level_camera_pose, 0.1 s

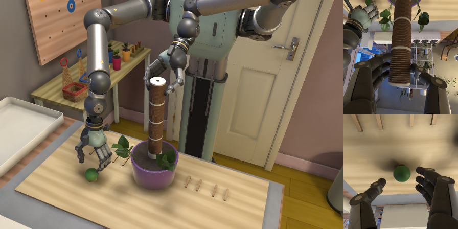R -245 820 798, -10 97 -22, 93 1 -36, 68, tips 0 -43 145, 23 42 147, 0 42 147, -23 42 146. L -8 501 825, -38 59 -72, 88 -1 -47, 44, tips 0 30 144, 23 -27 146, 0 -32 147, -23 -29 146. Base. Camera 901, 4 59 81, 100 -6 0
R439705449490597478593501464068t500500500i500500500m500500500r500500500 L498625456462559428588499453044t500500500i500500500m500500500r500500500 B500500500

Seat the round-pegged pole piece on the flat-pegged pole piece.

R438711447490597478593501463064t500504500i500496500m500497500r500496500 L498626456463559428588498453044i500499500m500499500r500499500
